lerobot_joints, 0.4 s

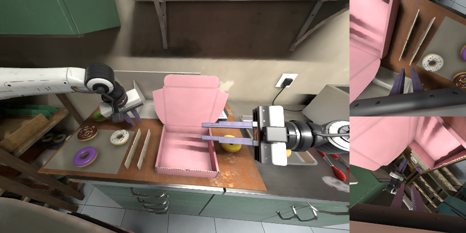R joints 59 58 -62 120 -43 40 -102, 377 -3 238, -3 98 -20, -75 -15 -64, 22. L joints 113 65 -112 123 -102 75 -78, 466 293 114, 36 5 -93, -65 73 -21, 20. Torso joints 377. Base. Head 16 42. Camera 151 23 483, 72 20 -67, 27 -96 0
{"right_j1.pos": 58.8, "right_j2.pos": 58.1, "right_j3.pos": -61.5, "right_j4.pos": 120.4, "right_j5.pos": -43.2, "right_j6.pos": 40.0, "right_j7.pos": -101.7, "right_grip.pos": 18, "left_j1.pos": 113.3, "left_j2.pos": 65.3, "left_j3.pos": -112.0, "left_j4.pos": 122.9, "left_j5.pos": -101.7, "left_j6.pos": 75.1, "left_j7.pos": -77.5, "left_grip.pos": 15, "t1.pos": 376.9, "forward.pos": 0.0, "left.pos": 0.0, "turn_left.pos": 0.0, "pan.pos": 15.7, "tilt.pos": 42.0}

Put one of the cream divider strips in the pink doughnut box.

{"right_j1.pos": 58.8, "right_j2.pos": 58.1, "right_j3.pos": -61.5, "right_j4.pos": 120.3, "right_j5.pos": -43.3, "right_j6.pos": 40.1, "right_j7.pos": -101.7, "right_grip.pos": 18, "left_j1.pos": 110.2, "left_j2.pos": 56.9, "left_j3.pos": -112.4, "left_j4.pos": 126.8, "left_j5.pos": -100.1, "left_j6.pos": 76.7, "left_j7.pos": -94.9, "left_grip.pos": 15, "t1.pos": 376.8, "forward.pos": 0.0, "left.pos": -0.1, "turn_left.pos": 0.0, "pan.pos": 15.6, "tilt.pos": 42.0}
